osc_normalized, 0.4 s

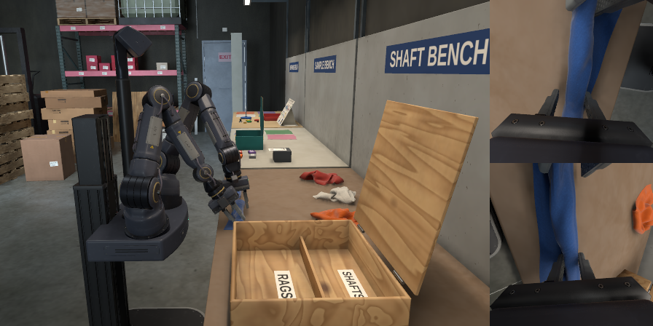R 389 -66 826, 59 -5 -81, 81 3 58, 26. L 394 76 827, 19 0 -98, -98 -1 -19, 48. Base. Camera 410 -1435 1374, 0 97 -23, 100 -1 -1

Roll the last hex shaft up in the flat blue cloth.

[-0.018, -0.004, 0.026, -0.046, -0.404, 0.038, 1.00, 0.001, 0.001, -0.021, -0.006, 0.416, -0.003, 0.13, 0.000, 0.000, 0.000]
